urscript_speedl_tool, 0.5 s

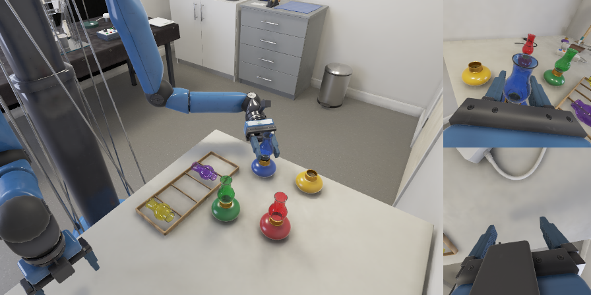R -324 601 274, 0 100 0, -65 0 -76, 94. L 142 565 650, 18 25 -95, -98 0 -19, 47. Base. Camera 654, 0 64 77, 100 0 0

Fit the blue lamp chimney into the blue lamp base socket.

speedl(in_tool([0.000, 0.000, 0.000, 0.00, 0.00, 0.00]), a=5) # right
rq_move(0) # right
speedl(in_tool([-0.013, -0.002, 0.004, 0.00, 0.00, 0.00]), a=5) # left
rq_move(154) # left
set_base([0.000, 0.000, 0.000])
